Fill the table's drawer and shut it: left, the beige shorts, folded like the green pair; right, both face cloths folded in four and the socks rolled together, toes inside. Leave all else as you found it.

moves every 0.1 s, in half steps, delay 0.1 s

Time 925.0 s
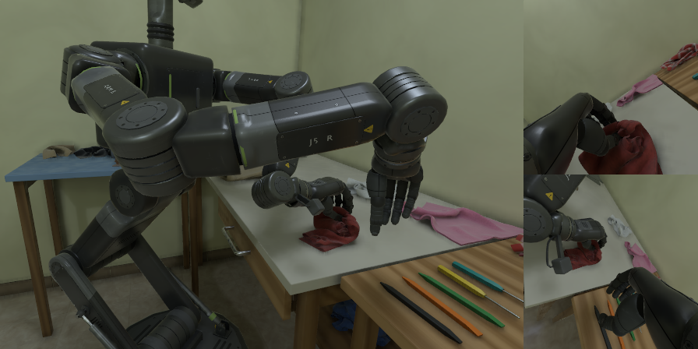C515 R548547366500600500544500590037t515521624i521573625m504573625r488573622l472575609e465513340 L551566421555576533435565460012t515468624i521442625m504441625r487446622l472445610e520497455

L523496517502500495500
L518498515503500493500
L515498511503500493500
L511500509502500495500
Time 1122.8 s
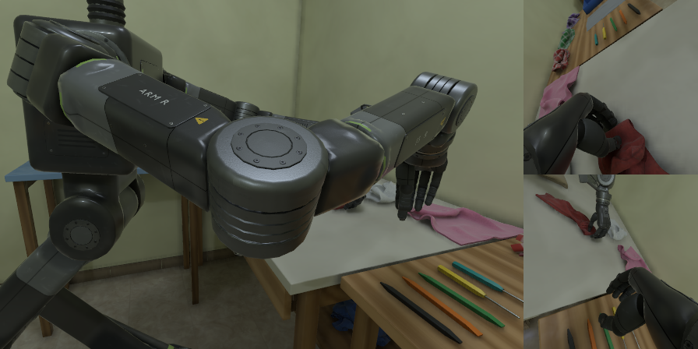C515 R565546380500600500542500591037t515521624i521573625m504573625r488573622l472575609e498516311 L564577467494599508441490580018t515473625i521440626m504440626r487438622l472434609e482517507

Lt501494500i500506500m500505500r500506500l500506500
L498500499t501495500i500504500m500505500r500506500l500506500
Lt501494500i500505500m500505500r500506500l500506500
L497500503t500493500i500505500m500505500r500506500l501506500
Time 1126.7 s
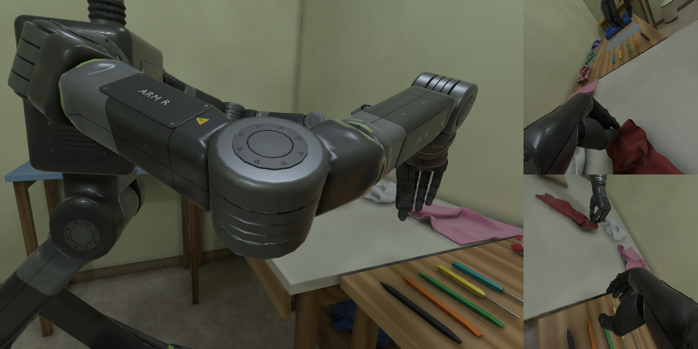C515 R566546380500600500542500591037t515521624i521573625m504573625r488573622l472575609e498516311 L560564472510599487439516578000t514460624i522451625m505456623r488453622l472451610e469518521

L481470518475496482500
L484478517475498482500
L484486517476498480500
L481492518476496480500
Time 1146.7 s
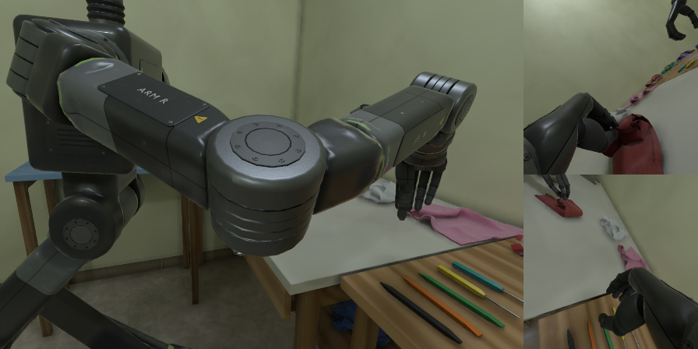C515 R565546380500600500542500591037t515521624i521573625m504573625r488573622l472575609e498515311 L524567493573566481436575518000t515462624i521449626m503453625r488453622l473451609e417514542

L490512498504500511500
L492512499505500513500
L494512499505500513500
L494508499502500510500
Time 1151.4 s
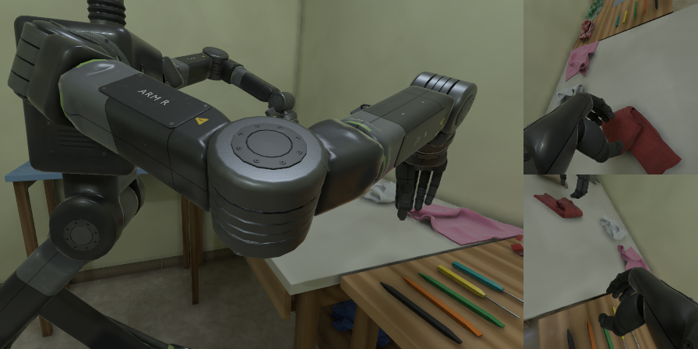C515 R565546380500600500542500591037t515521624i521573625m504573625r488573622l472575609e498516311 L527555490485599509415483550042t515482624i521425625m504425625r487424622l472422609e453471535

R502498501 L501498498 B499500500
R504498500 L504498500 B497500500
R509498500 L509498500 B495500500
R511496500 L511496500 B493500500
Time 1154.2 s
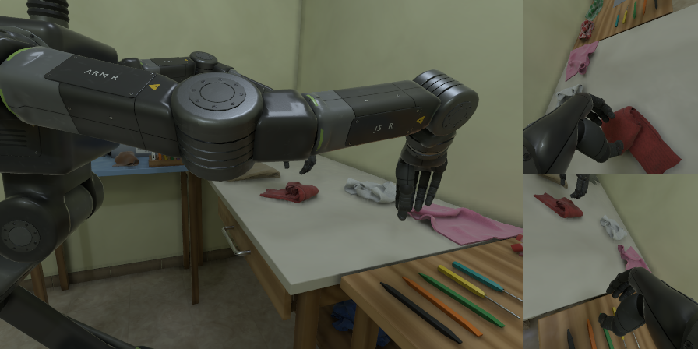C515 R565546380500600500542500591037t515521624i521573625m504573625r488573622l472575609e485506334 L527555490485599508415483550042t515482624i521425625m504425625r487424622l472422609e444477521

L515506491501502503500
L533514484503504503500
L543520478504506506500
L540520481505506504500
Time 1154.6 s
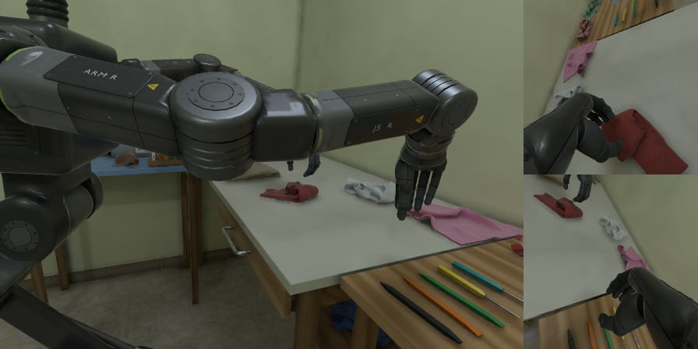C515 R565546380500600500542500591037t515521624i521573625m504573625r488573622l472575609e485506334 L532557489484598510416481551042t515482624i521425625m504425625r487424622l472422609e448479518

L532518482505506504500
L526518486505506504500
L520518489505506504500
L514522493505506504500
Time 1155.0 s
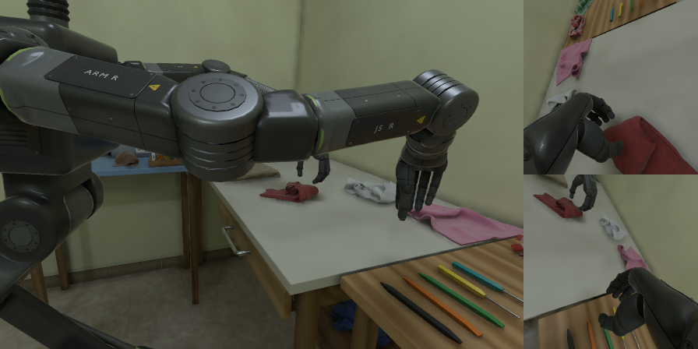C515 R565546380500600500542500591037t515521624i521573625m504573625r488573622l472575609e485506334 L539562486480597513420476554042t515482624i521425625m504425625r487424622l472422609e457485509

L507522494
L502522496
L498522499
L498522499
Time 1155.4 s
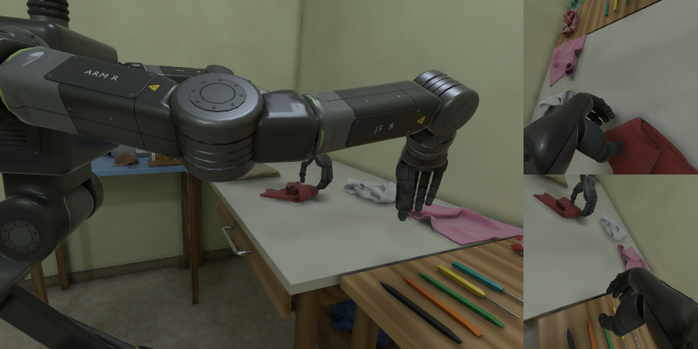C515 R565546380500600500542500591037t515521624i521573625m504573625r488573622l472575609e485506334 L540567485479596515421474555042t515482624i521425625m504425625r487424622l472422609e460489505

L499524497
L501524498e508516486
L501524498e508514486
L498522499
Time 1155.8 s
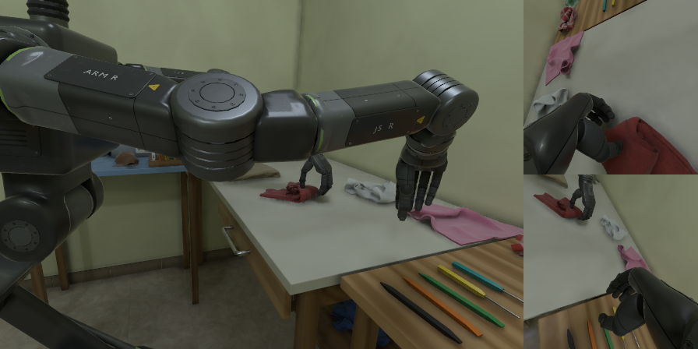C515 R565546380500600500542500591037t515521624i521573625m504573625r488573622l472575609e485506334 L541572485479596515421474555042t515482624i521425625m504425625r487424622l472422609e461492504

L496514500
hold
hold
L498498499
hold
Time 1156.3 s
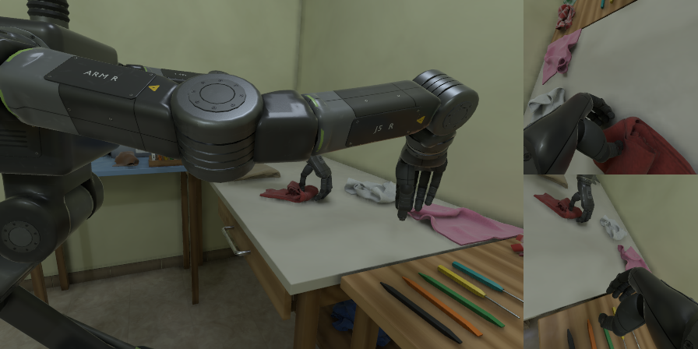C515 R565546380500600500542500591037t515521624i521573625m504573625r488573622l472575609e485506334 L541575485479596515421474555042t515482624i521425625m504425625r487424622l472422609e461494503

hold
L498500499
hold
L496500498
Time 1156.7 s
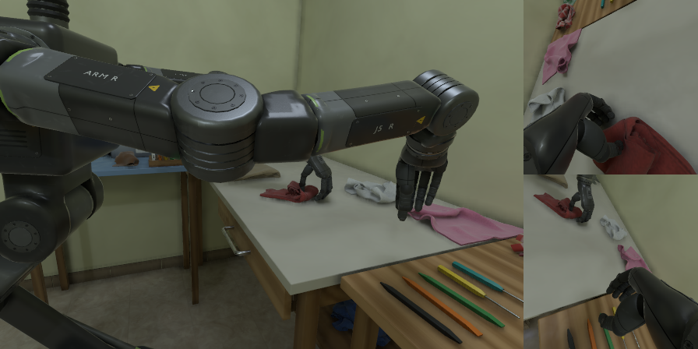C515 R565546380500600500542500591037t515521624i521573625m504573625r488573622l472575609e485506334 L541575485479596516421474555042t515482624i521425625m504425625r487424622l472422609e462494503

L496500498
hold
L497500501t500499501
hold
L498502499
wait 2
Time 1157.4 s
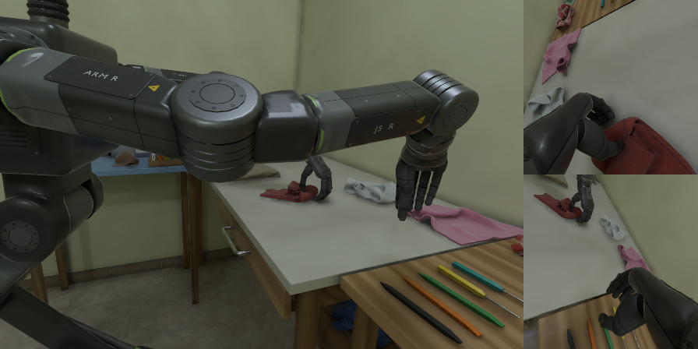C515 R565546380500600500542500591037t515521624i521573625m504573625r488573622l472575609e485506334 L541576485479596516421474555041t515481625i521425625m504425625r487424622l472422609e462494503

hold
Lt500497500m500501500l500501500
Lt500493499i500504500m500505499r500505500l500506500
Lm500505500
Lt500493499i500504500m500505500r500505500l500506500
Li500504500m500504500r500505500l500505500
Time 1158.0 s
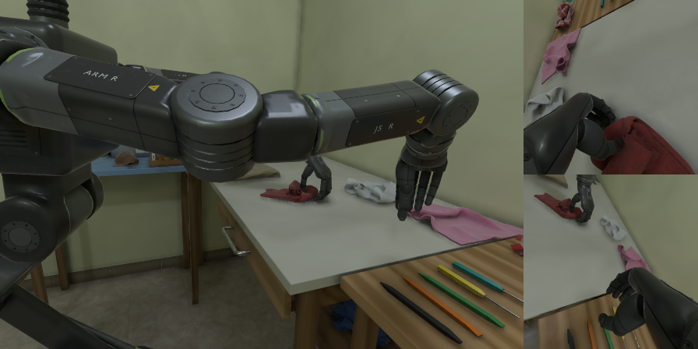C515 R565546380500600500542500591037t515521624i521573625m504573625r488573622l472575609e485506334 L541576485479596516421474555034t515477625i521429625m504429625r487429621l472427609e462495503

Li500504500m500505500r500505500l500505500
Lt500496500i500504500m500505500r500505500l500505500
Lt500495500i500504500m499505500r500505500l500505500
Li500504500m499505500r500505500l500505500
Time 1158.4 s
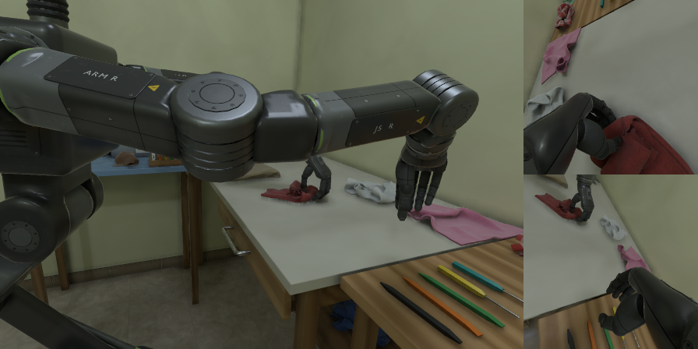C515 R565546380500600500542500591037t515521624i521573625m504573625r488573622l472575609e485506334 L541576485479596516421474555026t514475625i521433625m504435625r487435622l472434609e462495503

Lt501494500i500504500m500505500r500505500l500505500
Lt501493499i500504500m500505500r500505500l500505500
L496502500i500504500m500505500r500505500l500505500
L495502502t500498499i500504500m500505500r500505500l500505500
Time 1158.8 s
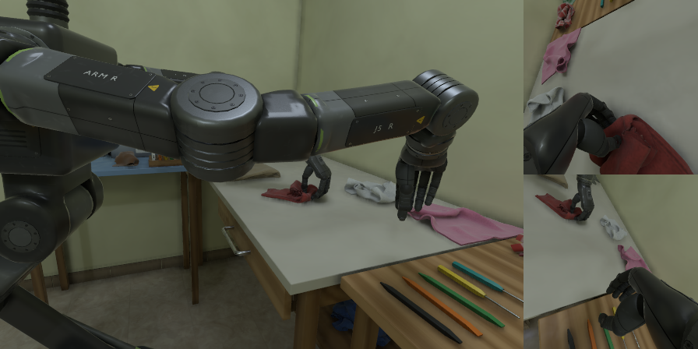C515 R565546380500600500542500591037t515521624i521573625m504573625r488573622l472575609e485506334 L541576485479596516421474555017t515472625i521438625m504441625r487441622l472440609e462495503

L492500503i500504500m500505500r500505500l501505500
L492500503i500505500m500506500r500505500l501505500
L492502503i500505500m500506500r500505500l500505500
L491502505i500505500m500506499r500506500l500505500
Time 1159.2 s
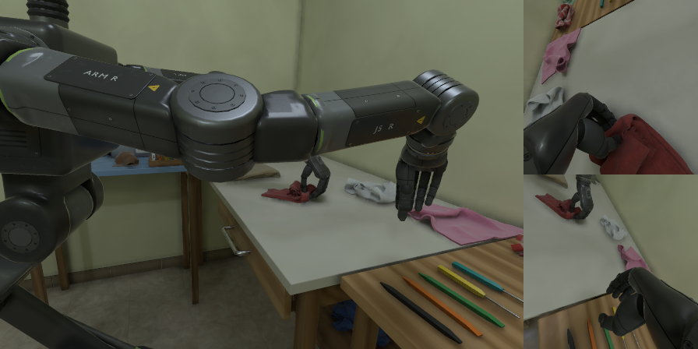C515 R565546380500600500542500591037t515521624i521573625m504573625r488573622l472575609e485506334 L540576485479596515421474555013t514472624i521443626m504447626r487448622l473447609e461494504

L491500505i500506500m500506499
L491500505i500506499
L491502505i500507498
L491502505t501489498i500506498m501504498
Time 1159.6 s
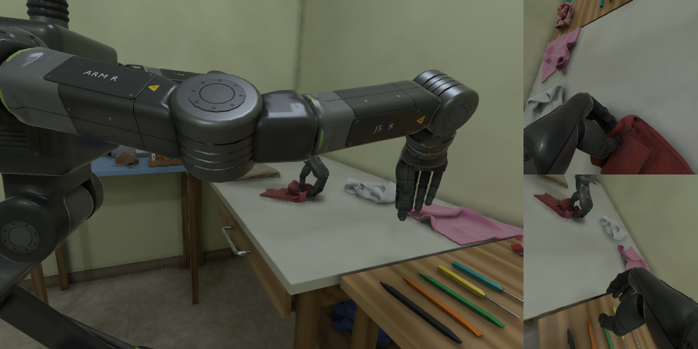C515 R565546380500600500542500591037t515521624i521573625m504573625r488573622l472575609e485506334 L539576486479596515421474555009t514474625i521448626m503451626r487452622l472451609e460494505

L491502505t502476494i499510496m501506497
L491502505t504466488i498516493m501510495
L491502505t504466486i498517492m501511494
L490502507t504467486i498518492
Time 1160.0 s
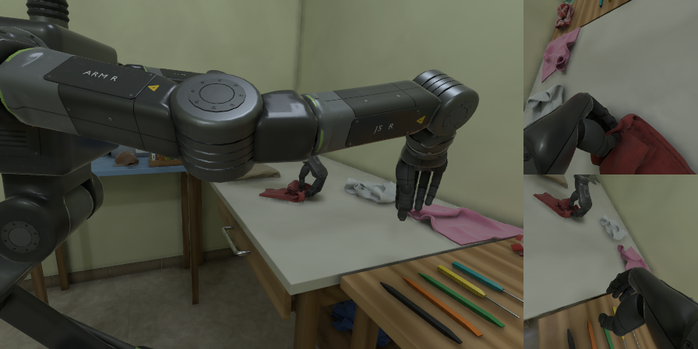C515 R565546380500600500542500591037t515521624i521573625m504573625r488573622l472575609e485506334 L538576486479597515421474555003t514468624i521450625m502452626r487453622l472451609e460493506

Lt504467486
Li498519491
hold
Lt504466485
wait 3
L495490502497500497500
L492480503494500493500
